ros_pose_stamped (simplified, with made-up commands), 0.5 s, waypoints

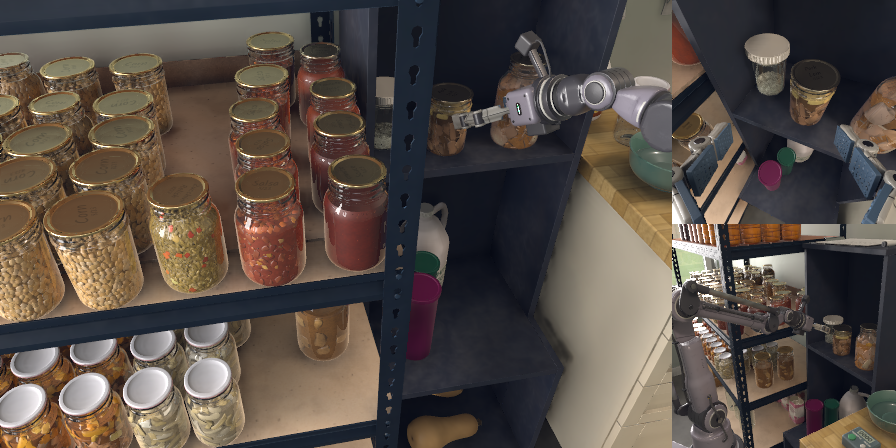R 533 -112 387, 85 -16 -51, -18 -98 0, 102. Camera 76 640 830, 58 -53 -62, -68 -73 -2
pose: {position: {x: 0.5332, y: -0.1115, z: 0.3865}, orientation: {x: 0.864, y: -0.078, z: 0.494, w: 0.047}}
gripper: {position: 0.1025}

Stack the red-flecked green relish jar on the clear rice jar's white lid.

pose: {position: {x: 0.4083, y: 0.0460, z: 0.4251}, orientation: {x: 0.863, y: -0.017, z: 0.505, w: 0.008}}
gripper: {position: 0.0808}
